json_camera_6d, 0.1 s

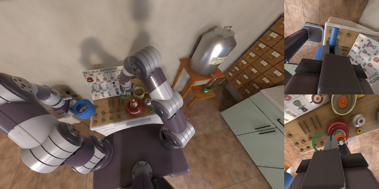R -108 -10 766, -1 40 92, 100 -2 2, 4. L -467 114 637, 0 53 85, -22 -83 52, 18. Base. Camera 888, 0 -54 -84
{"right": {"position": [-0.108, -0.010, 0.766], "rotation": [-0.029, -0.917, 0.397, 1.000, -0.023, 0.021], "gripper": 0.004}, "left": {"position": [-0.467, 0.114, 0.637], "rotation": [-0.975, 0.186, -0.120, -0.221, -0.826, 0.519], "gripper": 0.018}, "base": [0.000, 0.000, 0.000]}

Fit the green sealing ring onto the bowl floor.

{"right": {"position": [-0.057, -0.006, 0.754], "rotation": [-0.031, -0.887, 0.461, 1.000, -0.027, 0.014], "gripper": 0.000}, "left": {"position": [-0.467, 0.113, 0.637], "rotation": [-0.975, 0.185, -0.120, -0.221, -0.826, 0.519], "gripper": 0.000}, "base": [0.000, 0.000, 0.000]}
